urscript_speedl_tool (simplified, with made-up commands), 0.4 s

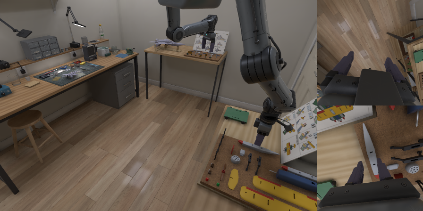R 513 631 657, 0 100 0, -56 0 -83, 40. L 391 390 1433, 0 100 0, 38 0 -92, 94. Base. Camera 1534, 1 55 84, 100 -1 0

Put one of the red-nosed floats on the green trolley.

right: speedl(in_tool([0.009, 0.022, 0.034, 0.00, 0.00, -0.16]), a=5)
right: rq_move(146)
left: speedl(in_tool([0.000, 0.000, 0.000, 0.00, 0.00, 0.00]), a=5)
left: rq_move(0)
set_base([0.000, 0.000, 0.000])
